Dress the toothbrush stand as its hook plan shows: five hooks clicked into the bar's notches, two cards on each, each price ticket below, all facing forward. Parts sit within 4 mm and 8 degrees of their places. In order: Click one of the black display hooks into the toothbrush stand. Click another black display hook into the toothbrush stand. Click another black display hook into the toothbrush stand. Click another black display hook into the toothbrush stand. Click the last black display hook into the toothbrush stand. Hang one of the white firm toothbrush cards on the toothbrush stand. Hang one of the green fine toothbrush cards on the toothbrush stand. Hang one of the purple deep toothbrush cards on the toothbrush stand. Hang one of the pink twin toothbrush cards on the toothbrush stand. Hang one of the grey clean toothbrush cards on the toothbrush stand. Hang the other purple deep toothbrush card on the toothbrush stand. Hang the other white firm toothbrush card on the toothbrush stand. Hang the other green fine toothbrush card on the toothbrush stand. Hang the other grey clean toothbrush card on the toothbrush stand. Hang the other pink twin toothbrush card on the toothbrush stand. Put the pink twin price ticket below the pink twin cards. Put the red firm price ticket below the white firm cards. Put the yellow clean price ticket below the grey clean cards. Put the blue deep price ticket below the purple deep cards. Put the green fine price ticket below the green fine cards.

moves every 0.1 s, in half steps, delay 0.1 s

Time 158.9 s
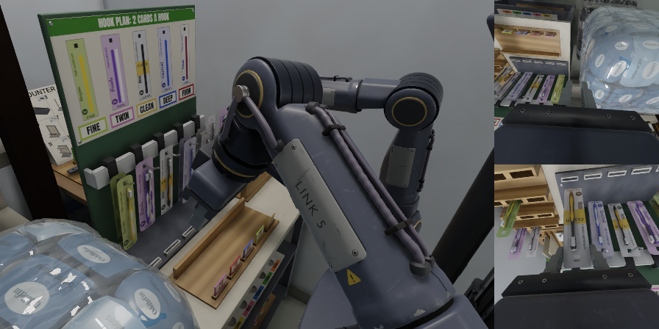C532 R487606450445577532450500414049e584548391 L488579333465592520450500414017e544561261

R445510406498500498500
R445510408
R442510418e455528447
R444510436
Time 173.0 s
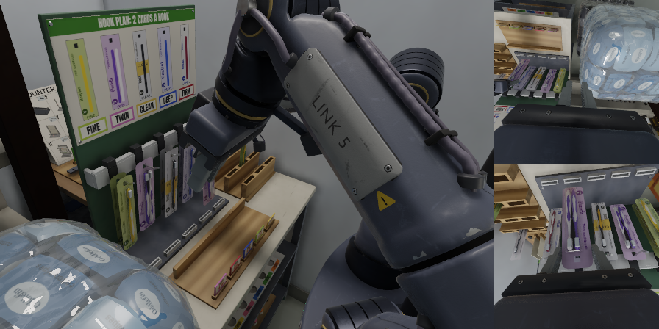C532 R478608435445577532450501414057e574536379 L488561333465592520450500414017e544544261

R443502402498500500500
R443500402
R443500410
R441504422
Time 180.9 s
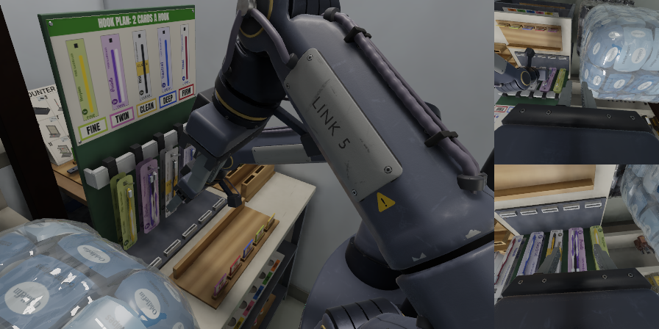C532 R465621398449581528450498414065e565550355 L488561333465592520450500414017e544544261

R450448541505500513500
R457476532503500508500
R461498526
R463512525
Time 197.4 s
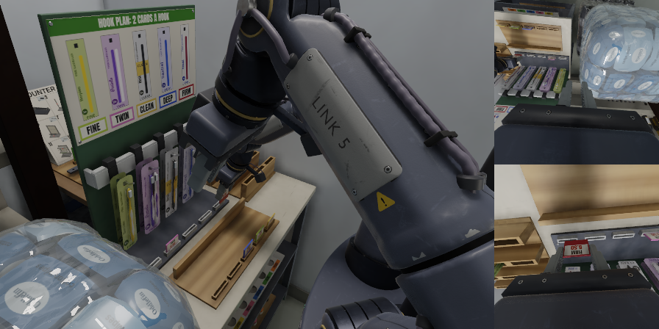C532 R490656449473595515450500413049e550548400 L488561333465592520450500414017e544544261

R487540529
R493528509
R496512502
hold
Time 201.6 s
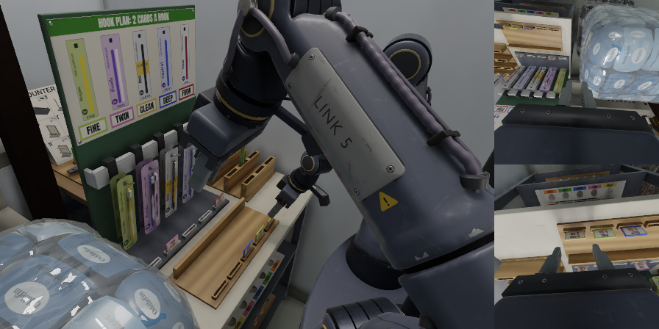C532 R534658433465591520450500414061e581532406 L488561333465592520450500414017e544544261

R498528504
R496514504500500500500
hold
hold
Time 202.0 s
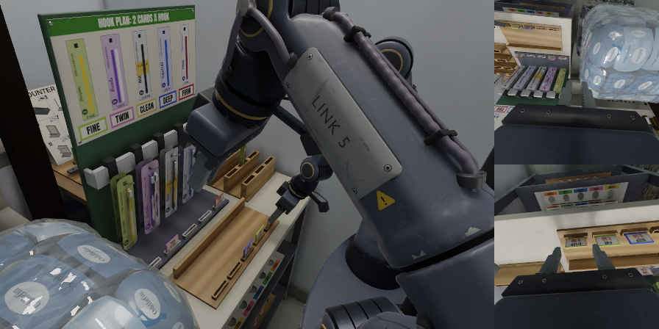C532 R534663433465591520450500414061e577535414 L488561333465592520450500414017e544544261

hold
hold
R498508504
R493520505
R489530507
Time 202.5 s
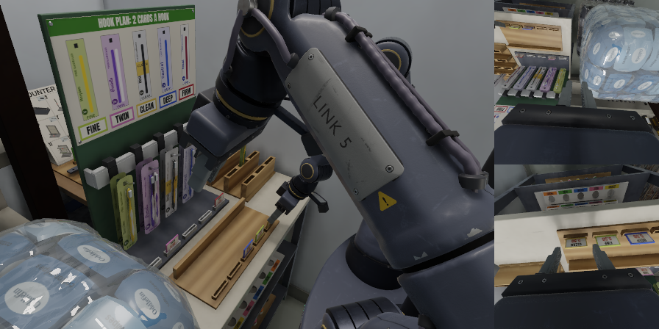C532 R533664434465591520450500414061e576535415 L488561333465592520450500414017e544544261

R487532509
R489528509502500502500
R491524505
R496512502
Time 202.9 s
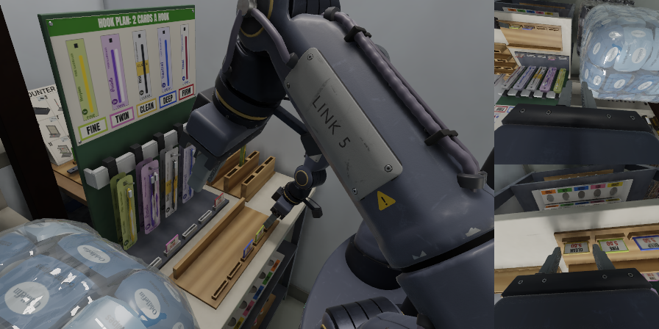C532 R531671435464591521449500414061e569540421 L488561333465592520450500414017e544544261

hold
R502498500
R502498500500500500481
hold
hold
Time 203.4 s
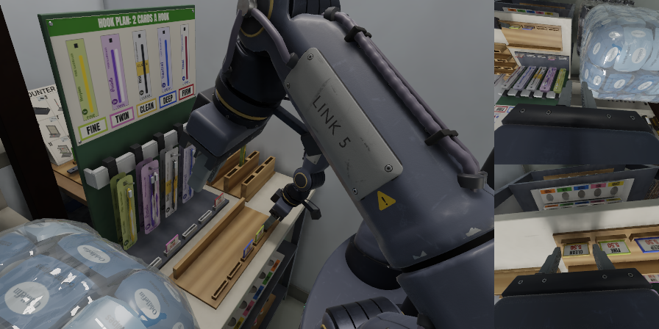C532 R530672435464591521450500414060e567542423 L488561333465592520450500414017e544544261

R502500500
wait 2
R502498500
R504482498500500500504
R504464498
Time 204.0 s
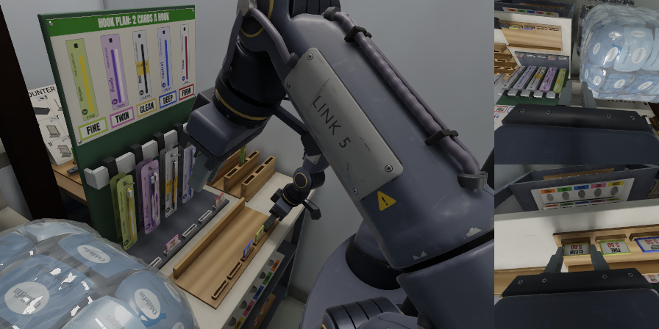C532 R530671435464591521450500414049e567542423 L488561333465592520450500414017e544544261

R501446494
R493434493500500498500
R469440487498500498500
R432462481498500498500
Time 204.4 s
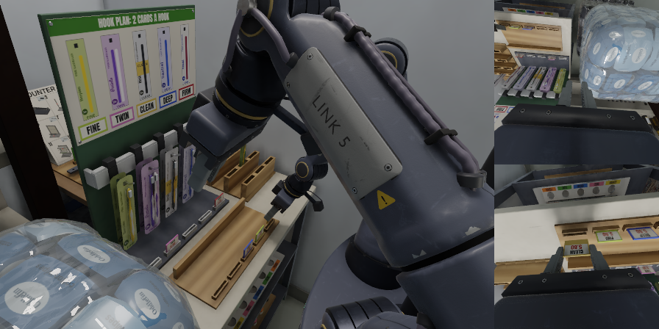C532 R530661435465591521450500414049e575535411 L488561333465592520450500414017e544544261

R406482479498500496500
R394492477498500496500
R398496478496500496500e431540427
R396496478496500496500
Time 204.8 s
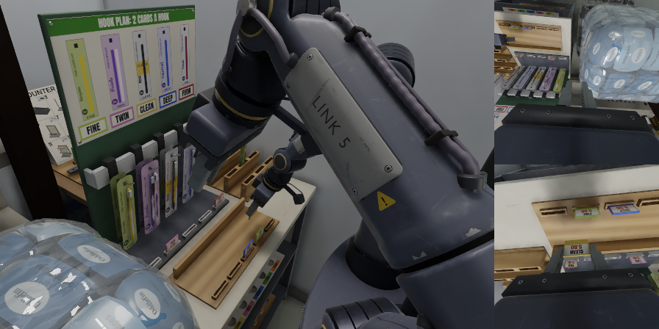C532 R513656430467592520449501414049e566537392 L488561333465592520450500414017e544544261

R396496478
R394496477496500498500
R396496478496498496500
R398494478496498496500
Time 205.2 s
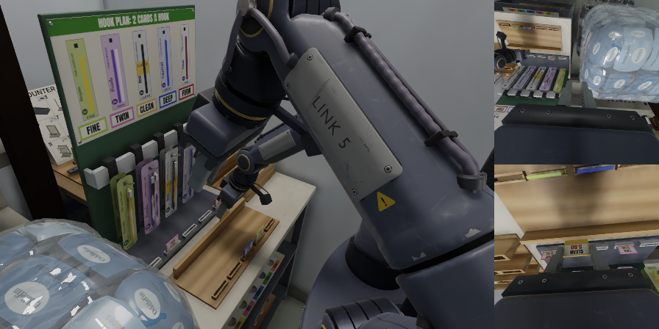C532 R490656425470594518449500414049e553548379 L488561333465592520450500414017e544544261

R407506483498500498500
R424526493498500500500
R446540499498500500500
R472538503
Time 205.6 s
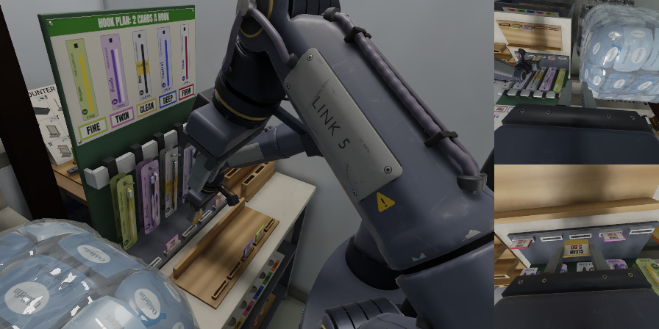C532 R471658421473595516450501413049e542559376 L488561333465592520450500414017e544544261

R489528505
R500512504
hold
hold
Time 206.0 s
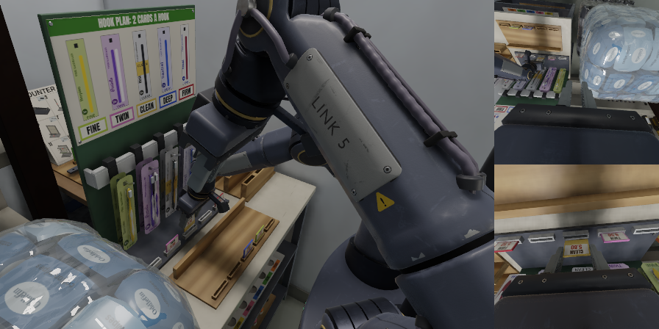C532 R467664422473595516450500414049e537564378 L488561333465592520450500414017e544544261

hold
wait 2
R502508500e495508493
R504516500502500500500
R504522500
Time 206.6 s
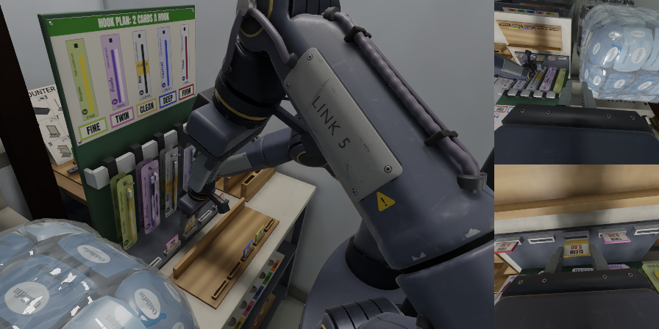C532 R467665422473595516450500414049e537564378 L488561333465592520450500414017e544544261

R504524500
R502524502
R502518500
R502510500500500502500
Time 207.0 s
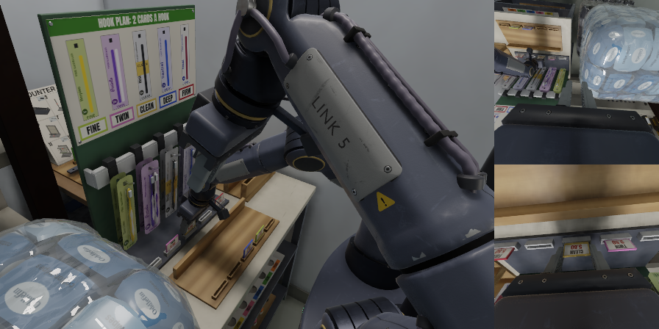C532 R467670422473595517450501414049e535567377 L488562333465592520450500414017e544544261

hold
hold
hold
R502502500500500500514
R502502500500500500512
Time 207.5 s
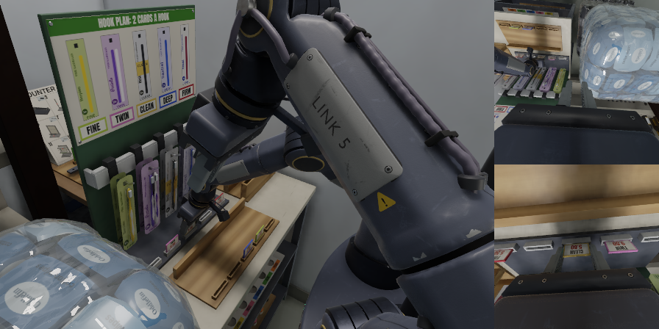C532 R467671422473595517450501414049e535567378 L488562333465592520450500414017e544544261

hold
hold
hold
hold
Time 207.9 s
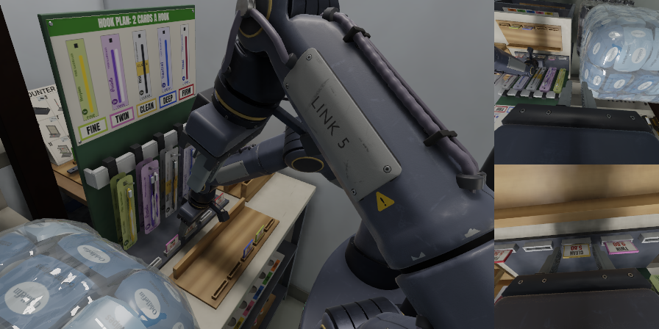C532 R467671422473595517450501414061e535568378 L488562333465592520450500414017e544544261

R504488498
R508474497
R517456494
R525438488
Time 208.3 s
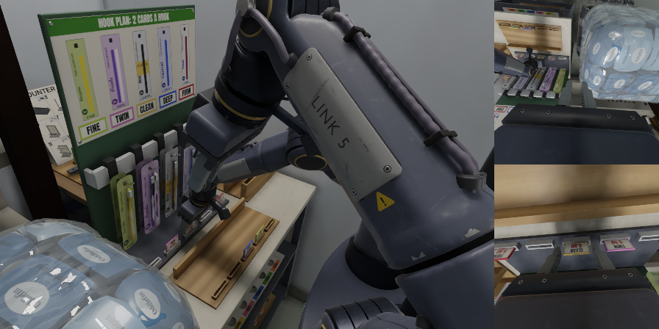C532 R468668421473595517450501414061e536566377 L488561333465592520450500414017e544544261

R546438480
R571454469
R590476465498500498500e561450470
R598486463e563454470
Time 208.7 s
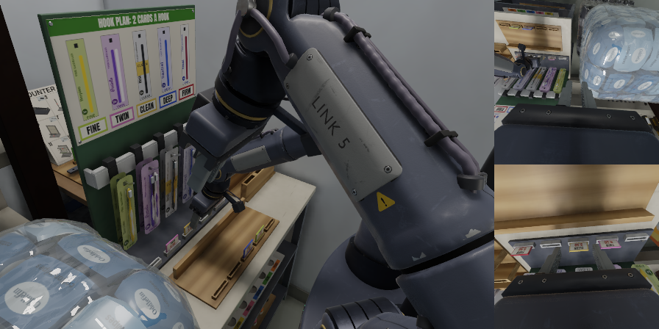C532 R479657417472595517450501414061e545556373 L488562333465592520450500414017e544544261

R598490461
R598492461
R598492463
R598492463
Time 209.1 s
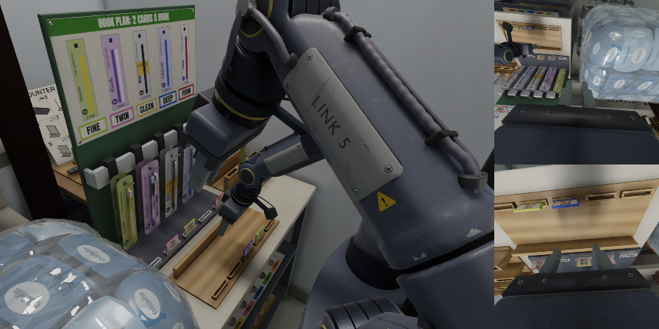C532 R499655409473595516450500414061e559546368 L488562333465592520450500414017e544544261

R588502466498500498500
R569522475
R539536488
R512536499
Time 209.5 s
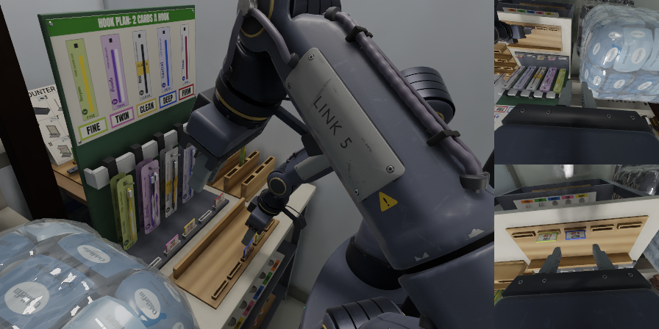C532 R515658403474595515450500413061e571540367 L488561333465592520450500414017e544544261

R500526504
R498514502
hold
hold
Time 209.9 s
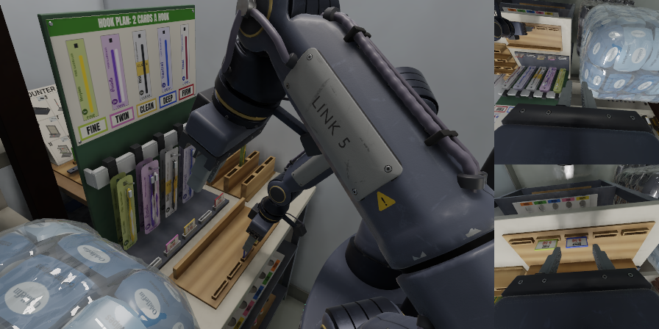C532 R515663403474595515450500414061e566542370 L488561333465592520450500414017e544544261

R502498502
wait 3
R500510502
R496522504
R493532507
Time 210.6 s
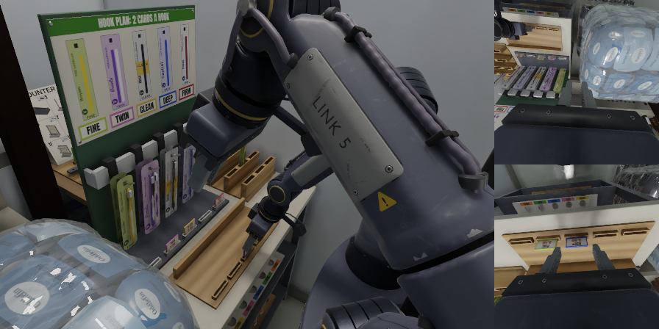C532 R515663403474595515450500413061e566542370 L488561333465592520450500414017e544544261

R491534507500500502500
R491530507
R493524505
hold
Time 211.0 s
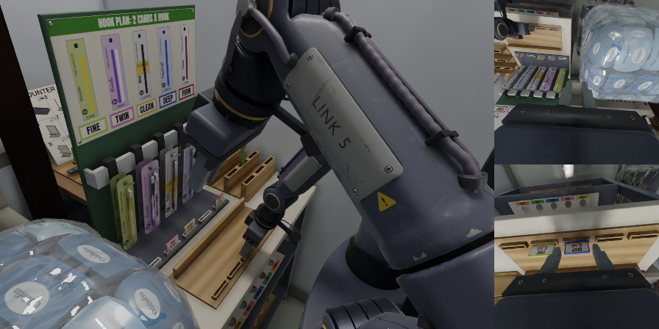C532 R513670404474595515450500414061e558545375 L488561333465592520450500414017e544544261

R500504500
hold
R502500500500500500481
hold
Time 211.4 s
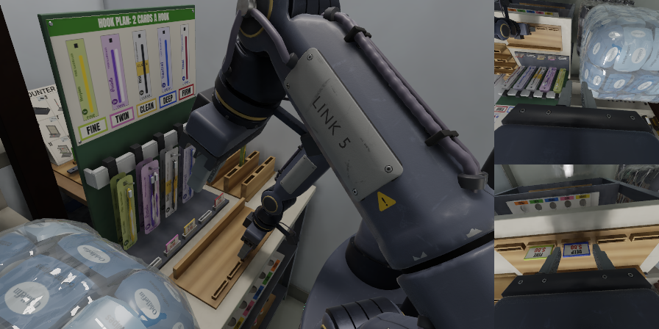C532 R512672404473595515450500413061e556546377 L488561333465592520450500414017e544544261

hold
hold
hold
hold
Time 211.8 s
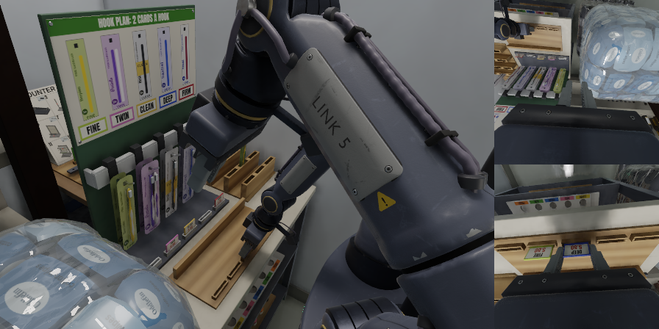C532 R512672405473595515450500414049e556546377 L488561333465592520450500414017e544544261

R502488500
R502470500500500500504
R497446506e544484464
R488424517e552482463
R468428537e530490483
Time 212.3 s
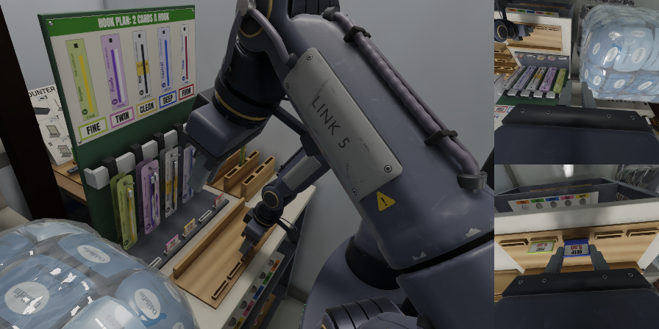C532 R512666405474595515450500413049e561544373 L488562333465592520450500414017e544544261

R444454561e483506514
R426482581500500500500e446520539
R419494586e435526550
R421496585e439530552
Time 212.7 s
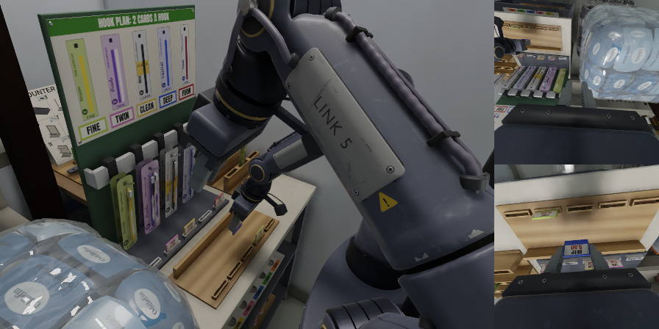C532 R501656416474595515450500413049e560544374 L488561333465592520450500414017e544544261

R421494585e441534552
R428504577e443540549
R435522566e443546547
R453536544e454542536
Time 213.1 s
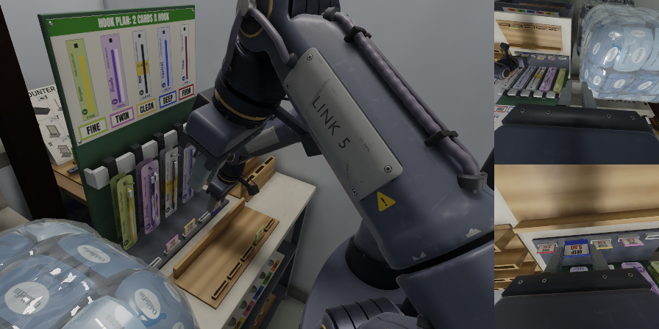C532 R484656433474595515450500413049e547551385 L488561333465592520450500414017e544544261

R474538522e468532523
R489530507
R498514502
hold
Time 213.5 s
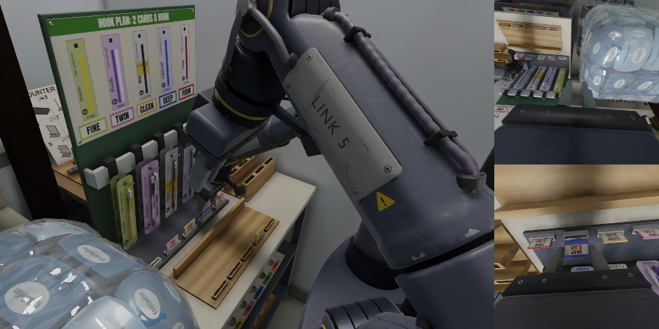C532 R477663439474595515450500413049e539559390 L488561333465592520450500414017e544544261

R502498500500500502500
hold
hold
R502508500
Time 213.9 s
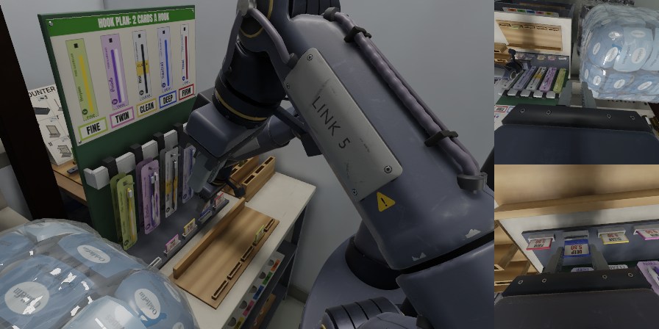C532 R477664439473595515450500413049e539559391 L488561333465592520450500414017e544544261

R502516500502500500500
R502524500
R502524500
R502522500
